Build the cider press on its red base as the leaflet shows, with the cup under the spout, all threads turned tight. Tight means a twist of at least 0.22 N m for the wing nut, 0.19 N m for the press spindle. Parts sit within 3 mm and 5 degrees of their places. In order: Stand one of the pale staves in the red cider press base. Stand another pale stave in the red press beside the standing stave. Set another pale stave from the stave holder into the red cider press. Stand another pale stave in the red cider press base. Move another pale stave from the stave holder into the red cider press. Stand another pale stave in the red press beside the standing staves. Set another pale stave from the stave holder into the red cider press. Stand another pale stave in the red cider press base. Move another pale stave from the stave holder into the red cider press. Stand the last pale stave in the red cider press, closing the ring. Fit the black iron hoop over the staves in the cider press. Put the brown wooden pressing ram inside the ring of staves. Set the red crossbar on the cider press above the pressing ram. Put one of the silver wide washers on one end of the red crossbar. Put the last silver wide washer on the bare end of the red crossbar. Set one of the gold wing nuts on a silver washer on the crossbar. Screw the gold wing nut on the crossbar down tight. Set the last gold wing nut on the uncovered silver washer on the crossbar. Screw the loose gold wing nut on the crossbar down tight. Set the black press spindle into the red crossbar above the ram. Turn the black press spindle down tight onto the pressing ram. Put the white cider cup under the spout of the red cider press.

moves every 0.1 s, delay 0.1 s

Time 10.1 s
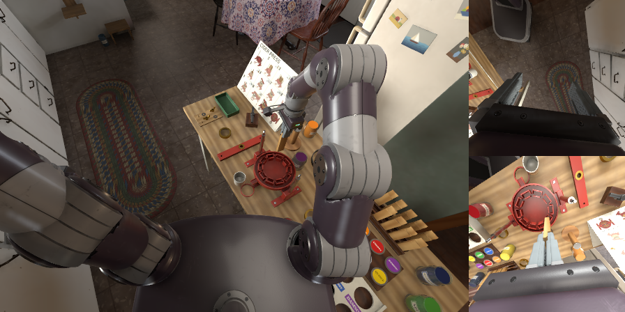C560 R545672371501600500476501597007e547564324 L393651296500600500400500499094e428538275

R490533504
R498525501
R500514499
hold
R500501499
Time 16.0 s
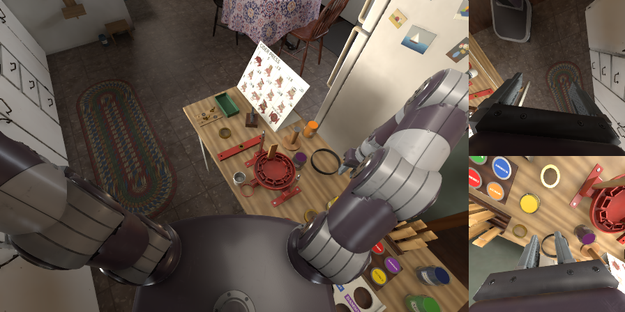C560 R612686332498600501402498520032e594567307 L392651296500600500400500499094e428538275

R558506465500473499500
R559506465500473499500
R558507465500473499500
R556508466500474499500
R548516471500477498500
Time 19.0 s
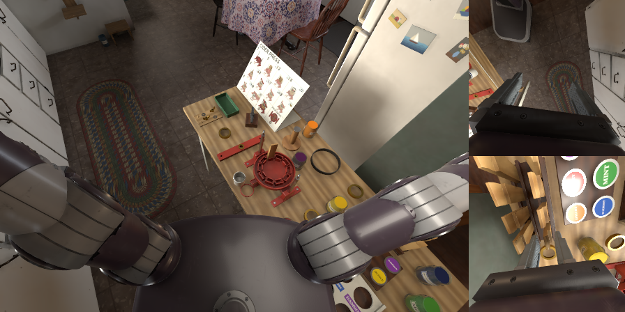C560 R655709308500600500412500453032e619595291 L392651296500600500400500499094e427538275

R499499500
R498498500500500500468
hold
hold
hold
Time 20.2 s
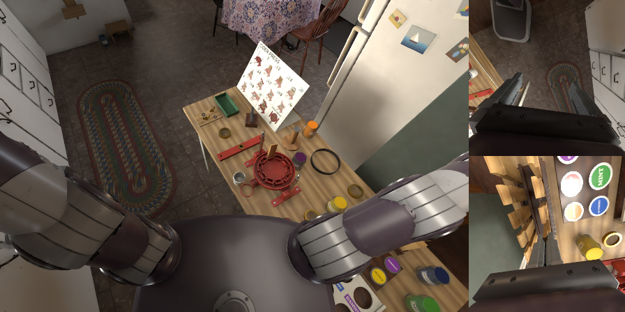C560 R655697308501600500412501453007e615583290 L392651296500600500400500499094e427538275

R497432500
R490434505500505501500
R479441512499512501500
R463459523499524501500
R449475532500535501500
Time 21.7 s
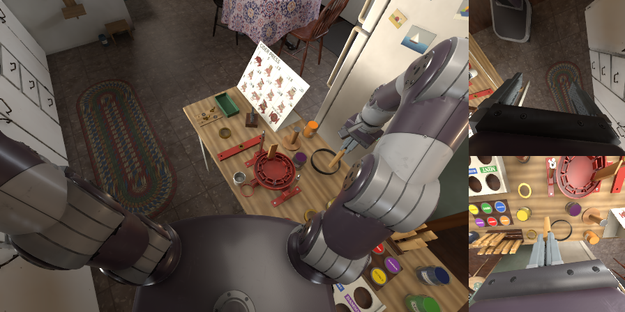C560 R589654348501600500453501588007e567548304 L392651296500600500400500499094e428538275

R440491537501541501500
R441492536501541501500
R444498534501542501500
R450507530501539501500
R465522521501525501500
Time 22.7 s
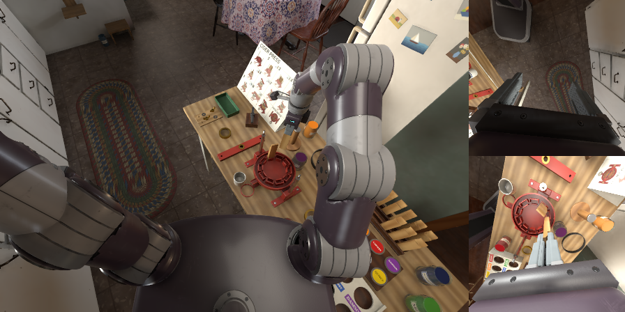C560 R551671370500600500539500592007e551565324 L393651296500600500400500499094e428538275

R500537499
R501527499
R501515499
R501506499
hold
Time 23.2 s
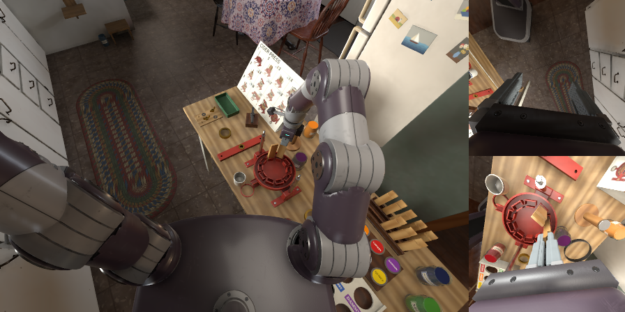C560 R552686370500600500539500592007e551573329 L393651296500600500400500499094e428538274

hold
hold
R500499499
hold
R501499498
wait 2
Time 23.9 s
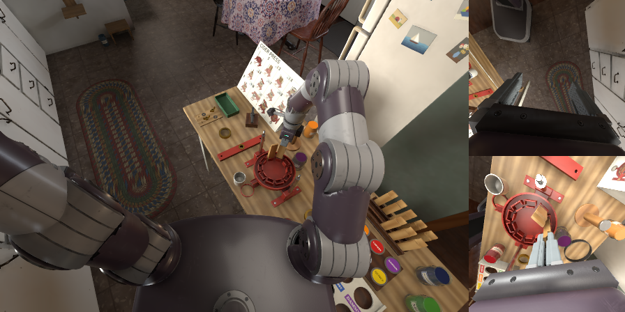C560 R552686370500600500539500592007e551573329 L393651296500600500400500499094e428538275

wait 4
R502501499
R502502499
R502501499501501500500
R501500499
R501501499
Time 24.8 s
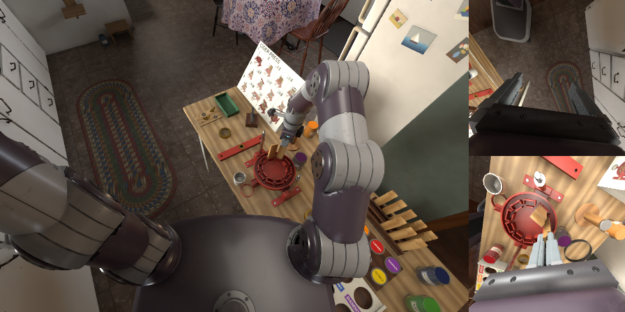C560 R552687370500600501540499592007e551573329 L393651296500600500400500499094e428538274

R500503499
R500505499
R501505499
hold
R501500499
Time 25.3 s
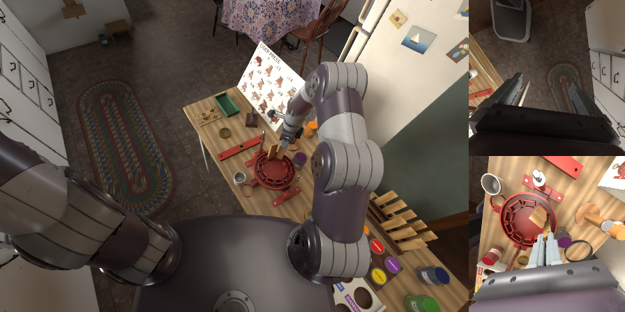C560 R552689370500600501540499592007e552575330 L393651296500600500400500499094e428538275

R501499498500500499500
hold
R501499499
R501500499
R501504499
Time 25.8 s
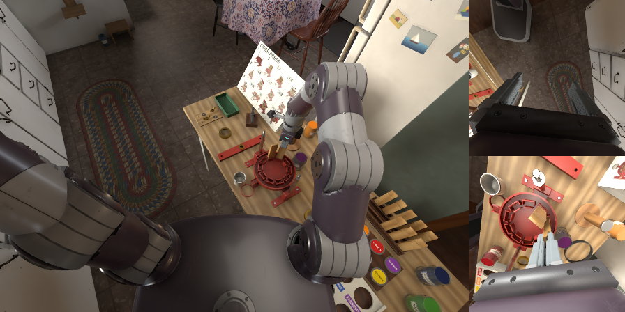C560 R552689370500600501540499592007e552575330 L393651296500600500400500499094e428538274

R501509498
R501511499
R501510499500500500517
R501506499
hold
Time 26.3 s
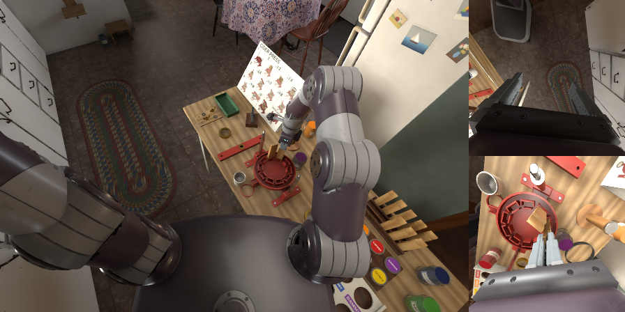C560 R552694370500600501540499592024e552579331 L393651296500600500400500499094e428538274

hold
R500498499
R500489499
R501478499
R502467499
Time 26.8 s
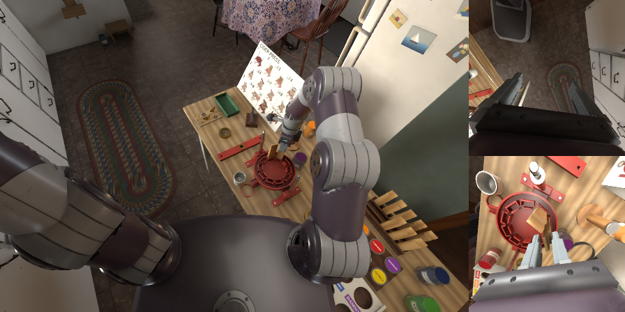C560 R552691370500600501540499592024e551575330 L393651296500600500400500499094e428538274

R505462496500498500508
R519470486499488500500
R536485475499476500500
R549497467499468500500
R554503463499465500500
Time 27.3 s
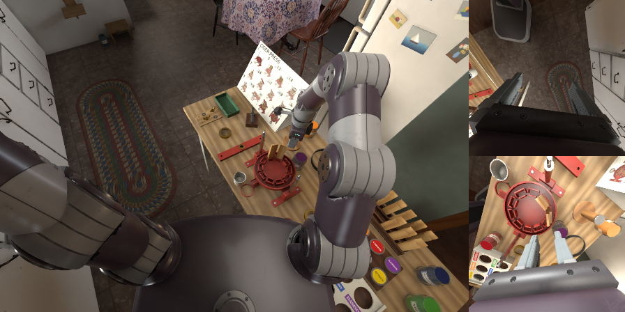C560 R562678364500600501518499598032e560564322 L393651296500600500400500499094e428538275

R556506461499464500500
R556506460499464500500
R556506460499463499500
R556506460500463499500
R556506460499464499500
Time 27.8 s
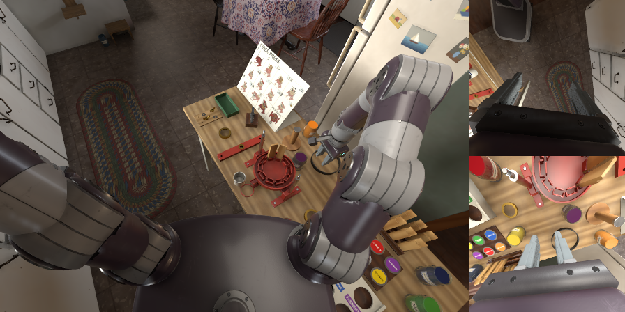C560 R591681345499600500454499589032e578563313 L392651296500600500400500499094e428538275

R556506460499464499500
R556506461499463499500
R556506461499463499500
R556506461499464499500
R556507460500464499500
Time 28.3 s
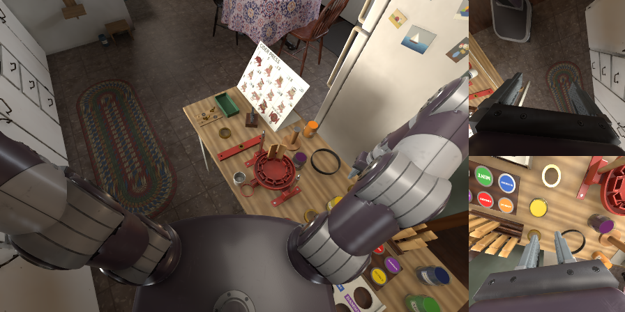C560 R619685326499600500410499543032e597567301 L392651296500600500400500499094e428538275

R555506460500463499500
R556506461499463499500
R556506461499464499500
R554508462500465499500
R546515467500469499500
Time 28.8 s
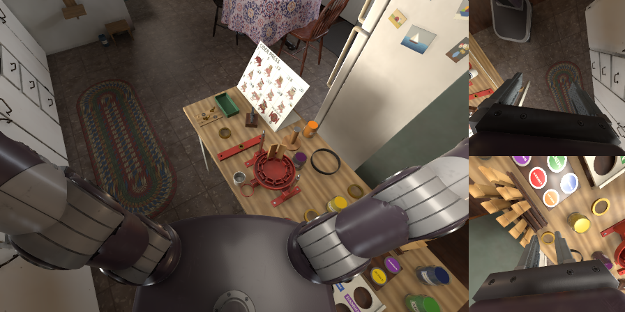C560 R648688307499600500402499479032e613577288 L392651296500600500400500499094e427538275

R535523474499476498500
R520525485499486498500
R508522494
R502514498500499499500
hold
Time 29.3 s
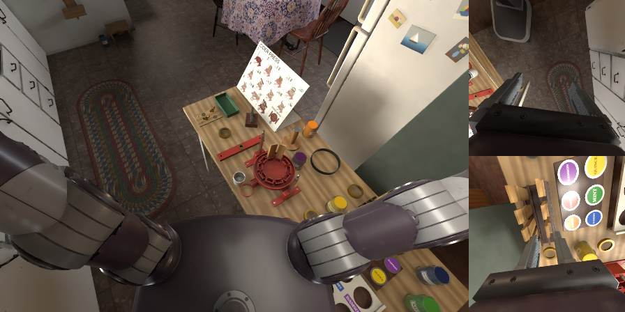C560 R661699298500600499412500452032e619589284 L392651296500600500400500499094e427538275

hold
hold
hold
R499500500
hold
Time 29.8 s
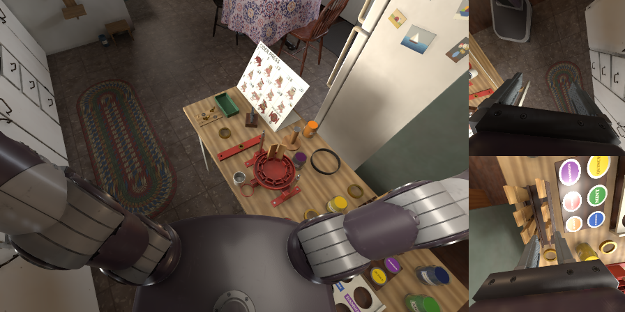C560 R661699298500600500412500452032e619589284 L392651296500600500400500499094e427538275

R498499501
hold
R499499500
hold
hold
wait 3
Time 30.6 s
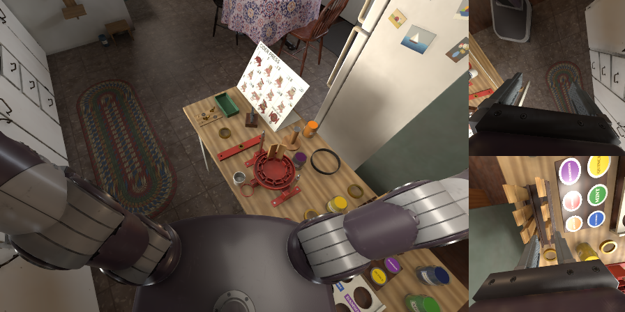C560 R661699298500600500412500452032e619589284 L392651296500600500400500499094e427538275

R498505499
R497511498
R497516498
R499517499501500500500
R499516500
R499512500
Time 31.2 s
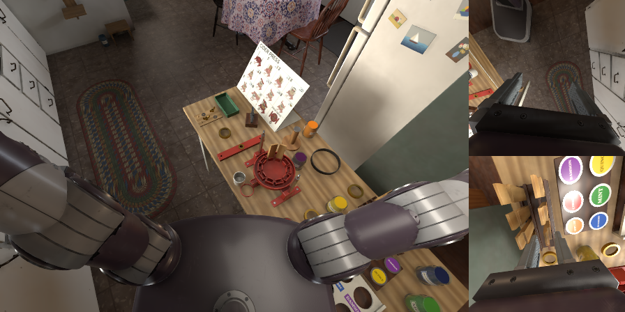C560 R660707298500600500412500452032e621595284 L392651296500600500400500499094e427538275

R499506500
hold
hold
R499499499500500500468
hold
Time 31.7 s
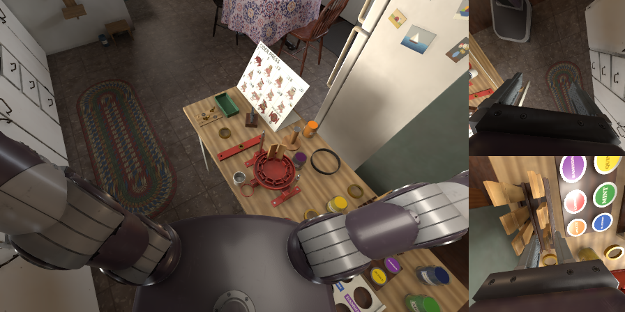C560 R660709298500600500412500452030e621597284 L392651296500600500400500499094e427538275

hold
hold
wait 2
R499488500
R499475500
R500458500
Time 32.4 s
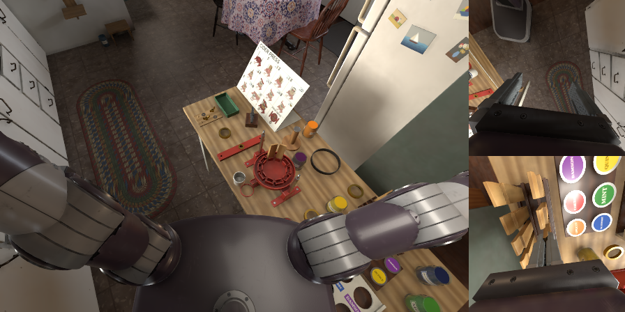C560 R660706298500600500412500452007e620593284 L392651296500600500400500499094e427538275

R500446500
R500436500
R498432501500501501500
R491435505499505501500
R482442511499512501500
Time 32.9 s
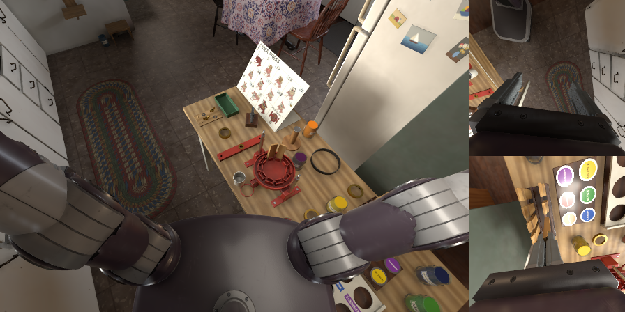C560 R660677298501600501412501453007e611570282 L392651296500600500400500499094e427538275

R469459520500526501500
R458475528500538500500
R451486534500545500500
R448489536500547501500
R446491536501547501500
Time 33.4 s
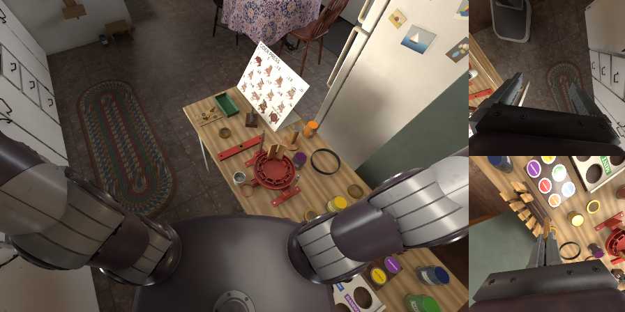C560 R641661311501600499400501510007e595555288 L392651296500600500400500499094e428538275

R446491536501547501500
R446491536501547501500
R446491536501547501500
R446492536501547501500
R446492536501548501500
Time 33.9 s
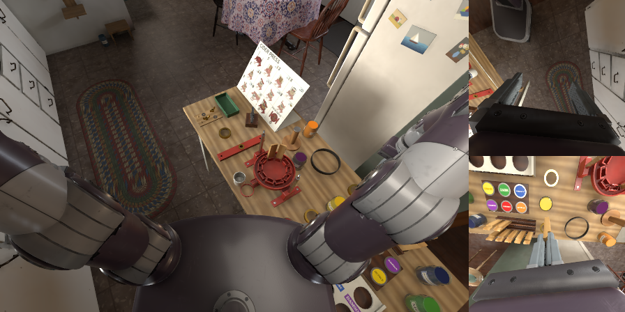C560 R613657329501600499441501581007e579549296 L392651296500600500400500499094e428538275

R446491536501548501500
R447491537501547501500
R447491537501547501500
R447492536501547501500
R446492535501547500500
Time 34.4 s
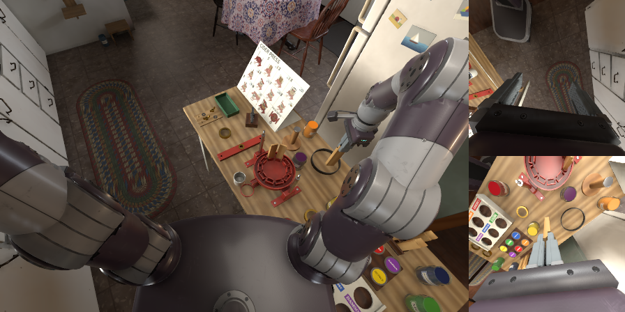C560 R586652347501600499522500598007e565547303 L392651296500600500400500499094e428538275

R447492535501547500500
R452499532501546501500
R460508527501541501500
R473524518501526501500
R484536510
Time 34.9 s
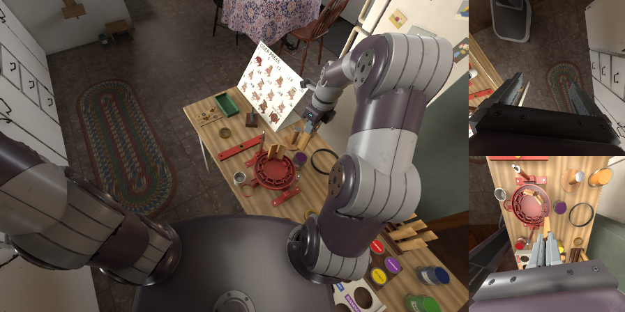C560 R562653363500600499584500555007e555552312 L393651296500600500400500499094e428538275

R493544504
R498546501
R500547499
R500545499
R500537499
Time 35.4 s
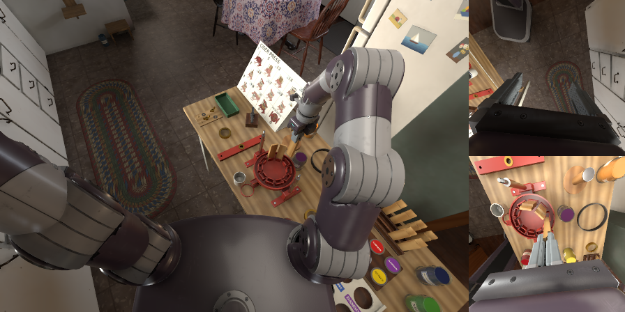C560 R559676365500600499586501551007e555566323 L392651296500600500400500499094e428538275

R500527499
R500515498
R501506498
R501500499500501500500
hold
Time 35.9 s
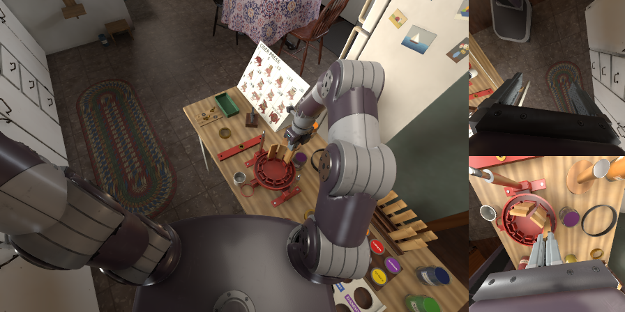C560 R559686365500600500586500551007e556571326 L393651296500600500400500499094e428538275

R500499499500500500500
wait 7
R502499499
hold
hold
hold
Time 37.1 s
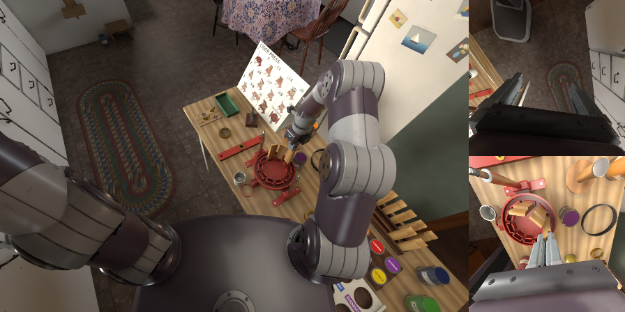C560 R559686365500600500586500551007e556571326 L393651296500600500400500499094e428538275

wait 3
R500502497
R499503496501499500500e500499504 Le500501500
R499502496
R500501498
R501502499
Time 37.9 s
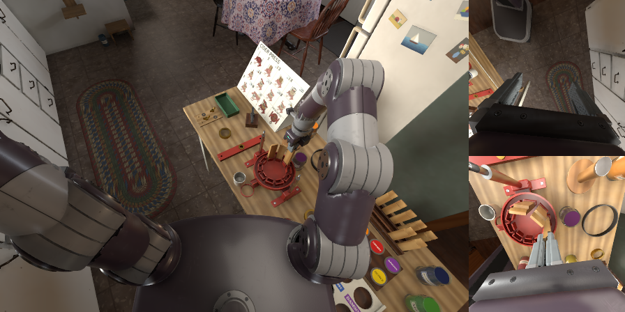C560 R559687364500600500586500552007e556571327 L393651296500600500400500499094e428539275

R501504499
R501505499
R500504498
R500502499
hold
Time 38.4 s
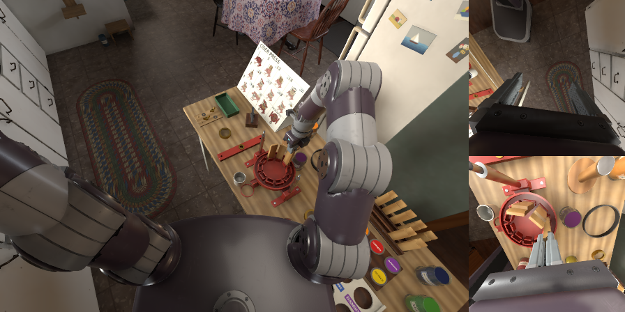C560 R559690364500600501586500552007e556573328 L393651296500600500400500499094e428539274

hold
hold
R501504499
R501509499
R501511498
R500510498500500500517
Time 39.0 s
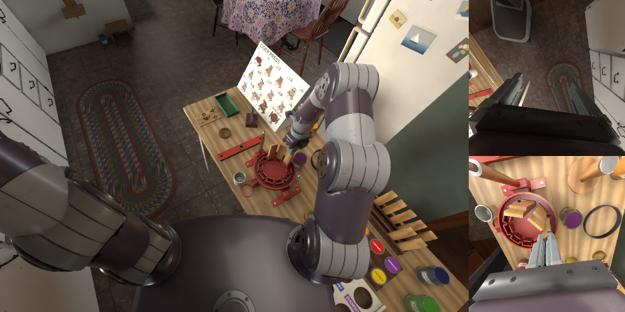C560 R559693364500600501586500552007e556575329 L393651296500600500400500499094e428539275

R500506498
hold
hold
R501498499
R501489500
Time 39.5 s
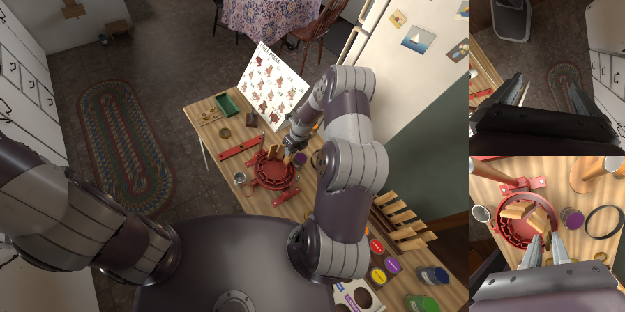C560 R559695364500600500586500552024e556577330 L393651296500600500400500499094e428539275

R501478500
R501466498
R505462495500500500508
R519471485
R535485474500501500500
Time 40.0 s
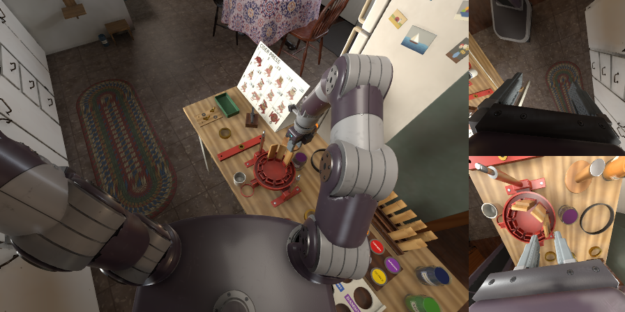C560 R562680361500600501586499552032e558565323 L393651296500600500400500499094e428539275

R547497465
R553503461499501500500
R555506459
R555506458
R555507457499501499500
